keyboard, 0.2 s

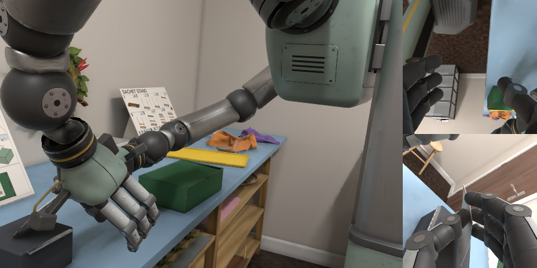R -216 229 609, -50 17 -85, -51 -85 13, 0, tips 0 -8 145, 23 3 146, 0 7 147, -23 5 146. L -103 238 507, 30 82 48, -85 0 52, 66, tips 0 43 145, 23 -41 147, 0 -41 147, -23 -40 147. Base. Camera 391, 2 18 98, 100 -8 0

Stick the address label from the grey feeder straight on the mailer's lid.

R> d5 r20 w7
